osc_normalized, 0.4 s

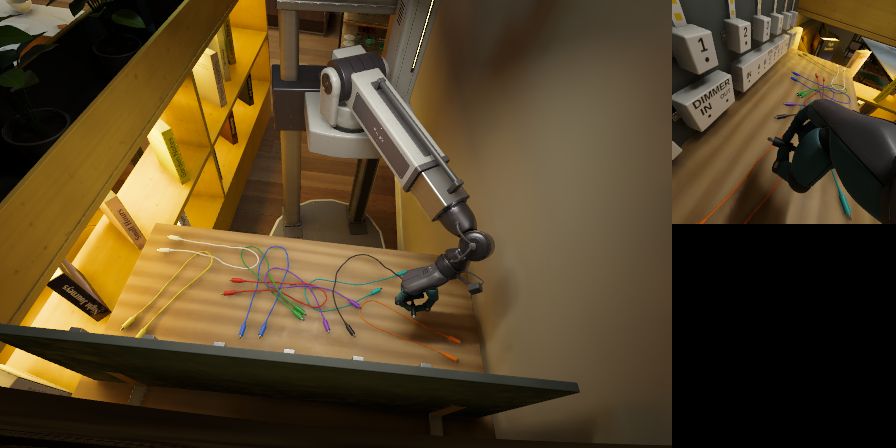R 631 94 108, 40 -3 -92, -19 -98 -5, 0, tips 17 37 104, 20 57 104, 7 33 70, -8 28 64, -17 31 56. Base. Camera 907 -211 899, -57 15 -81, 12 99 9

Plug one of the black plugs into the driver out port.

[0.438, 0.240, -0.208, 0.251, -0.119, -0.012, 1.00, 0.000, 0.000, 0.000, 0.000, 0.000, 0.000, 0.000, 0.000, 0.000, 0.000, 0.000, 0.000, 0.000, 0.000, 0.000, 0.000, 0.000, 0.000]
